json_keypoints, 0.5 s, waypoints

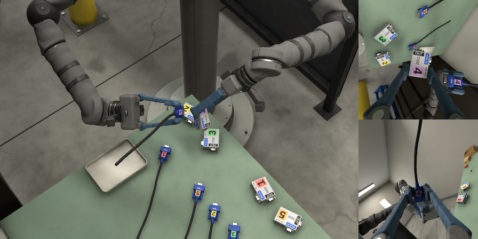R 633 -91 284, 22 94 26, 77 -1 -64, 29. L 575 -15 207, 14 -72 -68, 59 -50 64, 48. Camera 1435 -48 1538, -53 -2 -85, 2 100 -4
{"right": {"points": [606.4, -204.1, 253.2, 614.1, -91.3, 300.2, 652.1, -91.5, 268.7]}, "left": {"points": [558.3, 70.8, 289.3, 594.9, -32.1, 228.9, 554.5, 1.9, 185.4]}}

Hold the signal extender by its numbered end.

{"right": {"points": [592.6, -181.6, 239.2, 612.2, -68.4, 275.4, 627.7, -68.8, 262.5]}, "left": {"points": [530.9, 77.5, 296.6, 559.6, -36.3, 258.1, 524.7, -15.7, 215.8]}}
